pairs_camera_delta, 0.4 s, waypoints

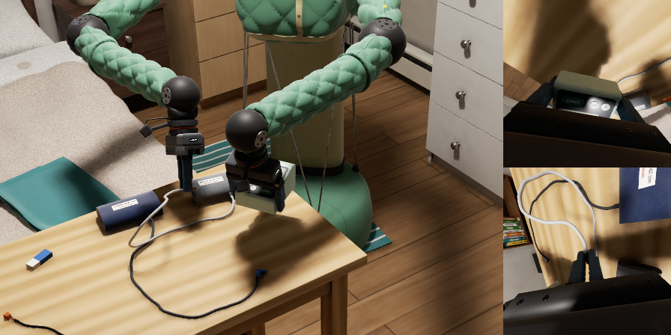R -149 44 1818, 5 100 6, -47 -3 88, 8. L 15 71 1760, 12 70 71, -90 -22 37, 96. Camera 1931, -5 -83 -55

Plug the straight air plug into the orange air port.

R: position x=+18 y=-16 z=+11 rotation rx=-11.8 ry=+17.2 rz=+5.5 grip=-8 | L: position x=+0 y=+0 z=-1 rotation rx=+0.3 ry=+0.0 rz=-0.1 grip=-10
